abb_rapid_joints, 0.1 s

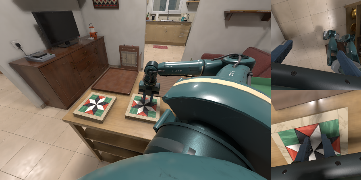R joints 93 100 -104 123 -96 80 87, 294 -433 40, 0 1 -100, -89 -46 -1, 28. L joints 24 121 11 108 132 -112 22, 262 402 379, 0 0 -100, 0 -100 0, 110. Torso joints 372. Base. Head -50 40. Camera 84 -65 469, 49 -59 -64, -77 -64 0
T_ROB_R: MoveAbsJ [92.7,100.0,-104.4,123.3,-96.3,80.0,86.7], vmax, fine, tool0;
T_ROB_R: g_MoveTo 28.2;
T_ROB_L: MoveAbsJ [23.6,121.0,10.8,107.9,131.5,-111.7,22.5], vmax, fine, tool0;
T_ROB_L: g_MoveTo 110.0;
Set_torso [371.9];
Set_base [0.0,0.0,0.0];
Set_head [-50.1,40.1];

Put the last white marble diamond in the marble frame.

T_ROB_R: MoveAbsJ [92.3,100.0,-104.8,123.1,-96.7,79.3,86.5], vmax, fine, tool0;
T_ROB_R: g_MoveTo 20.2;
Set_base [-0.2,0.0,0.0];
